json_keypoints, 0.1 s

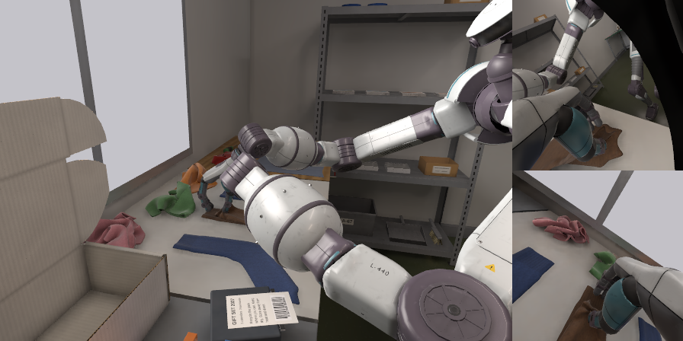R 873 -15 833, 1 1 -100, 100 0 1, 35, tips 21 30 153, 30 85 154, 6 86 154. L 610 137 838, -9 -13 -99, 55 82 -15, 26, tips 21 -34 153, 30 -81 155, 5 -81 154. Base. Camera 538 893 1273, 21 -93 -31, -97 -23 1
{"right": {"points": [871.7, -16.6, 952.8, 845.6, -15.3, 832.6, 900.3, -15.4, 833.1], "thumb": [21.1, 30.4, 153.2], "index": [30.0, 85.1, 154.3], "middle": [6.1, 85.8, 154.4]}, "left": {"points": [620.3, 152.0, 956.2, 622.7, 155.9, 834.0, 597.0, 118.0, 841.1], "thumb": [21.3, -34.5, 153.2], "index": [29.9, -81.2, 154.6], "middle": [5.5, -81.3, 154.3]}, "base": [0.0, 0.0, 0.000]}

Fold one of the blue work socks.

{"right": {"points": [871.3, -16.6, 952.7, 838.3, -15.3, 832.3, 907.1, -15.3, 833.1], "thumb": [21.1, 23.5, 153.2], "index": [30.0, 93.0, 154.3], "middle": [6.1, 92.5, 154.4]}, "left": {"points": [620.2, 151.9, 956.1, 628.0, 163.9, 832.5, 591.4, 109.8, 842.6], "thumb": [21.3, -23.5, 153.2], "index": [29.9, -92.2, 154.6], "middle": [5.5, -92.3, 154.3]}, "base": [0.1, 0.0, 0.000]}
